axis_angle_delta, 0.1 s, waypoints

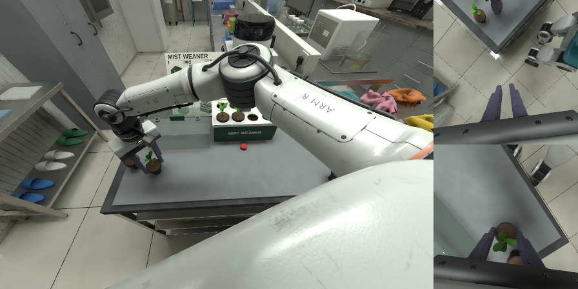R 486 84 63, 0 0 -100, -43 90 0, 54. L 311 360 291, 0 0 -100, -84 -54 -1, 20. Base. Head -23 52. Camera 140 -29 529, 57 -24 -78, -39 -92 0

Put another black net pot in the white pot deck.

right position: 0.1 -0.8 2.0; rotation: -0.24 -0.76 0.60 0.7; gripper: 5.2
left position: 0.0 0.0 0.0; rotation: -0.81 -0.58 -0.11 0.6
base: 0.0 0.0 0.0
head: 0.1 0.0
